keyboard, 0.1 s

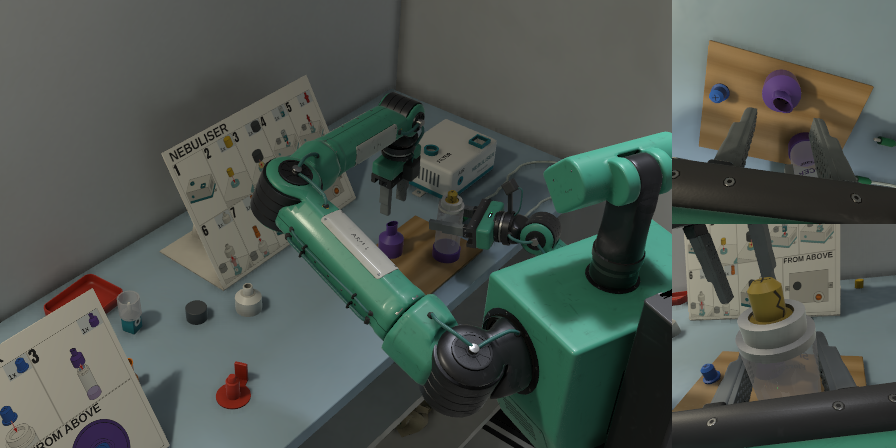R 234 1188 1604, -91 11 40, 40 0 92, 51. L 137 1153 1605, -1 100 3, 57 -2 82, 50. Camera 2139, 1 60 80, 100 -2 0

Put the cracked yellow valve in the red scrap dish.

R> x10 L> d7 r18 i1 e7 j1
